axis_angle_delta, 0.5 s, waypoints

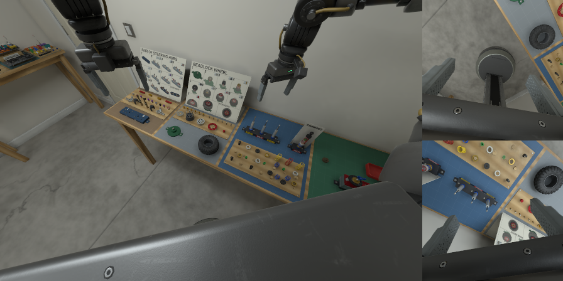R 529 -346 379, 0 0 -100, -11 99 0, 110. L 550 169 460, 0 0 -100, 0 -100 0, 110. Base. Camera 122 -15 722, 57 -11 -82, -20 -98 0

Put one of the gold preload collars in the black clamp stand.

right position: -2.5 -2.8 -1.7; rotation: -0.04 -0.02 1.00 34.4
left position: 0.0 0.0 0.0
base: 0.0 0.0 0.0
